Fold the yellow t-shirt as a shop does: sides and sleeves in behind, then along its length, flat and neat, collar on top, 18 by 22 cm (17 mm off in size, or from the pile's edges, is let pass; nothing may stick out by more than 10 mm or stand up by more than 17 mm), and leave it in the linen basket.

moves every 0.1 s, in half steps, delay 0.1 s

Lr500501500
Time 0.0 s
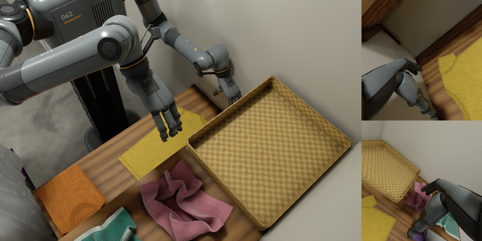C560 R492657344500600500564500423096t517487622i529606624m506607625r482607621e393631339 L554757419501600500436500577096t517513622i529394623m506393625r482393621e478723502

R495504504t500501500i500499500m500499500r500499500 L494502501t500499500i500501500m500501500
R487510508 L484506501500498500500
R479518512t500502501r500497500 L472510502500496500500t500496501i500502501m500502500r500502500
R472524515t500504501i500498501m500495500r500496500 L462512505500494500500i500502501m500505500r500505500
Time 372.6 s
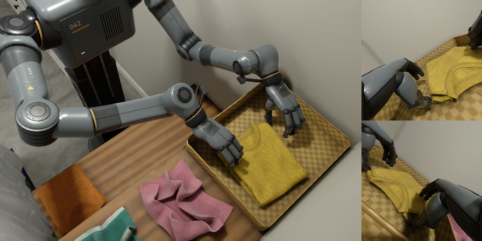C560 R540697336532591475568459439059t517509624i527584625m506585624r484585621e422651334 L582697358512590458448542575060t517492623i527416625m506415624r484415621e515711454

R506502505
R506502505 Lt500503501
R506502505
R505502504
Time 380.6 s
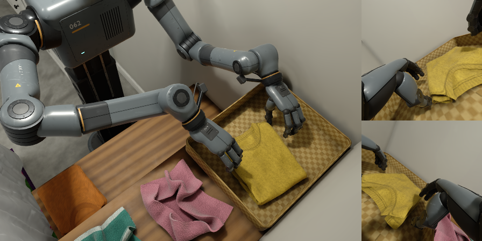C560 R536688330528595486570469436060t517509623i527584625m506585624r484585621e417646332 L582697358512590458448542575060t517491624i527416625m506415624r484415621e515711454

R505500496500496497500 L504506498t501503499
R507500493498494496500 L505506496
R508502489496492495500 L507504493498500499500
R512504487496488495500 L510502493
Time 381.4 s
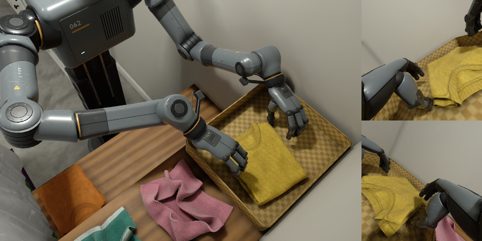C560 R540688327537592486576461448060t517509623i527584625m506585624r484585621e414648330 L585696356513589457449543574062t517494623i527416625m506415624r484415621e516710452

R512504487494484491500 L514502488497500498500t499498500
R510508490497486490500 L512504487
R510514490499490492500 L512504484496500499500
R509518491497492493500 L510504483t499499500
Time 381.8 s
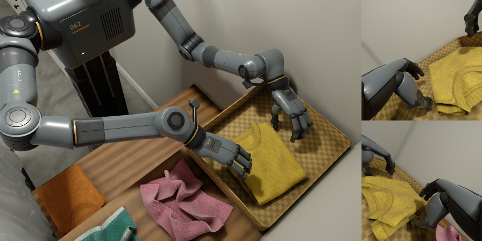C560 R543689324545589488579455458060t517509623i527584625m506585624r484585621e412652330 L587696354514588456449545574060t517492623i527416625m506415624r484415621e517708451

R509520494499494494500 L509504484
R506522495499494494500 L508506486497502498500
R505524494499496494500 L506506485
R502524497498496496500 L505506486497500500500
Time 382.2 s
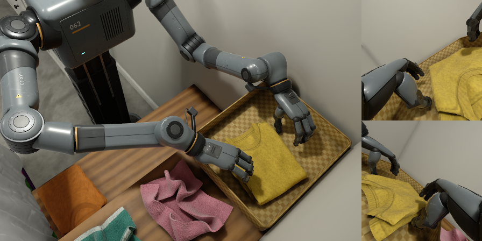C560 R544693323549587489579451462060t517509623i527584625m506585624r484585621e412658330 L589696351514587453450547573059t516491623i527416625m506415624r484415621e518707449

R504518498498496496500 L504508488t501500501
R504512498 L504508491t501501501
R501510498501498498500
hold
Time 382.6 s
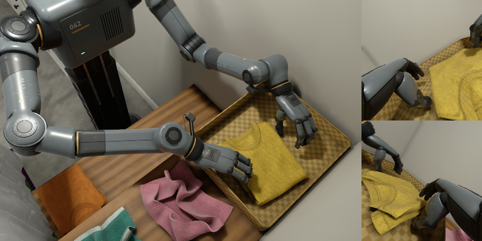C560 R545697323551585490578449465060t517509623i527584625m506585624r484585621e412662331 L589696349514587453450547573059t516490624i527416625m506415624r484415621e518706448

Lt501502500
hold
hold
Lt501503500
R502502497
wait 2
R504502498 Lt501504499
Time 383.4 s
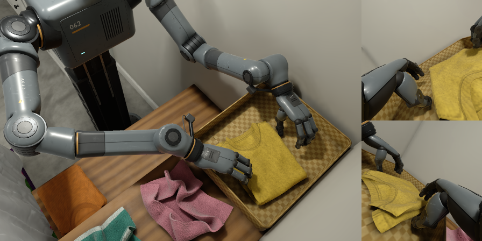C560 R545697323552585490578449465059t517509623i527584625m506585624r484585621e411662331 L589696349514587453450547573059t517490624i527416625m506415624r484415621e518706448

Rt499500500
Lt501504500
Rt499499500
L498508496
R506502499 L496508495
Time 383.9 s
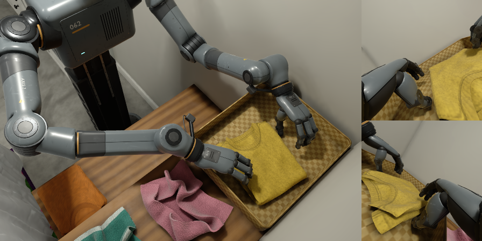C560 R545697323552585490578449465059t517509623i527584625m506585624r484585621e412662331 L589696349514587453450547573059t517491623i527416625m506415624r484415621e518706448

R507502500 L495508494
R508502503 L494508491
R508502503 L491508491t502505500
R508502503 L491508491
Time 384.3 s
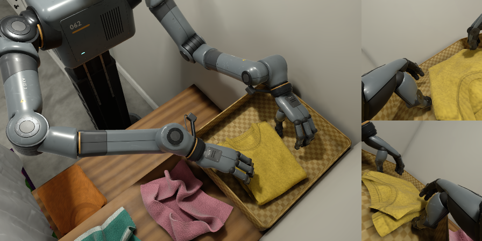C560 R546697324551585490578449465060t516509623i527584625m506585624r484585621e413662331 L588696348514587453450547573059t516491623i527416625m506415624r484415621e517707448

R509502501 L493508493
R510502503t501499500 L491508491
R509500504 L491508491
R508500503 L493508493
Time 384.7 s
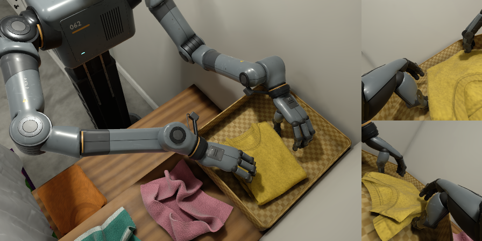C560 R548697325551585490578449465060t517508623i527584625m506585624r484585621e414662332 L587696347514587453450547573059t516491623i527416625m506415624r484415621e517707447

R507502500 L493508493t503505500
R507502500 L492508494
R504500501
R504500501t500500501 L496506495t502506500
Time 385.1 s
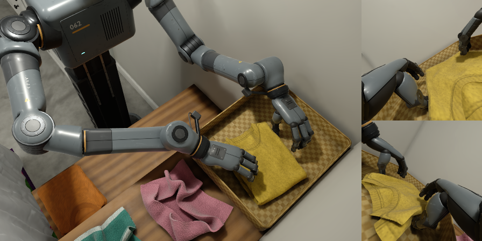C560 R549697325551585490578449465060t517508623i527584625m506585624r484585621e416662332 L586696346514587453450547573059t517491623i527416625m506415624r484415621e516707447

hold
Rt500501500
hold
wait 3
R500502500e503492500
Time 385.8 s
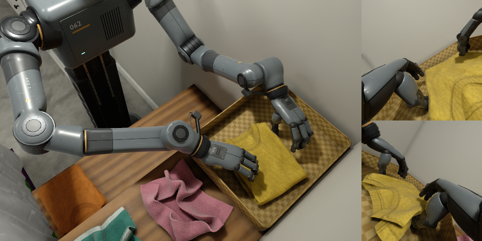C560 R549697325551585490578449465060t517509624i527584625m506585624r484585621e416662332 L585696346514587453450547573060t518492624i527416625m506415624r484415621e516707447

Re503492500 L500508497t501505500
hold
hold
Lt500504500
R501500498
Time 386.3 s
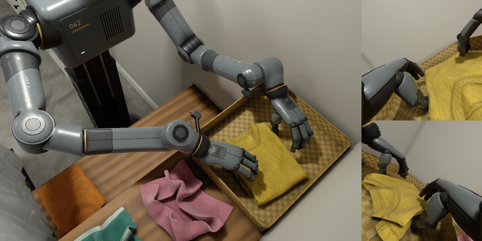C560 R549697325552585490578449465059t517509624i527584625m506585624r484585621e416661332 L585696346514587453450547573060t517492624i527416625m506415624r484415621e516707447

hold
L500506497
R501498498
L500504497
R503498500 L498502499t500503500
R502498501 L498500499
R502496501 L498498499
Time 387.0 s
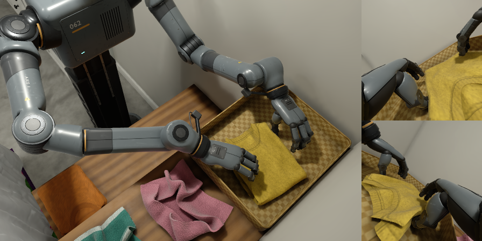C560 R549696325551585490578449465059t517509624i527584625m506585624r484585621e416661332 L585696346514587453450547573061t517493624i527416625m506415624r484415621e516707447

R500496500
R500496500 L498496499t501502500
R500496500 L498494499t501501500
R502496501 L498494499t500499500
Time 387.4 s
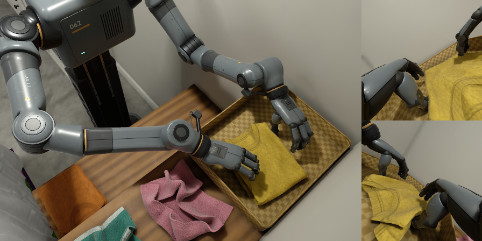C560 R549695325551585490578449465059t517509624i527584625m506585624r484585621e416660332 L585696346514587453450547573063t517494624i527416625m506415624r484415621e516707446

R502496501 L500494500t500498500
L500494500
R500496500 L500494500t500498500
R499496502 L497494500
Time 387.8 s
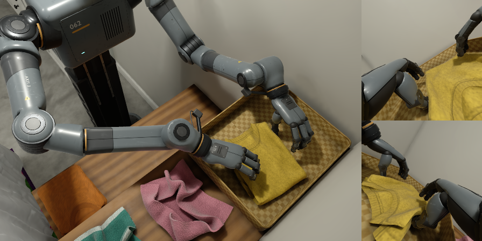C560 R550695325551585490578449465059t517509624i527584625m506585624r484585621e416660332 L585695345514587453450547573061t517493624i527416625m506415624r484415621e516706446

R499496502 L497494500
R502498501
R502496501 L500496500
L500496500
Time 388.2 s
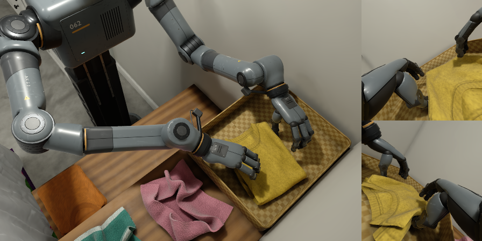C560 R550694326552585490578449465059t517509624i527584625m506585624r484585621e416659332 L585694345514587453450547573060t517492624i527416625m506415624r484415621e516706446

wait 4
R499498502
hold
hold
hold
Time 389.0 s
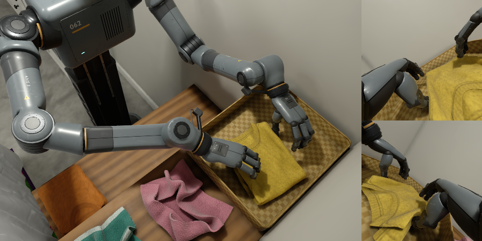C560 R550694326551585490578449465059t517509624i527584625m506585624r484585621e416659332 L585693345514587453450547573060t517492624i527416625m506415624r484415621e516706446

R498500499 L500500500
R497500498 L502500501
R495500496 L503500502
R495500496 L505498504
R494500498 L505498504
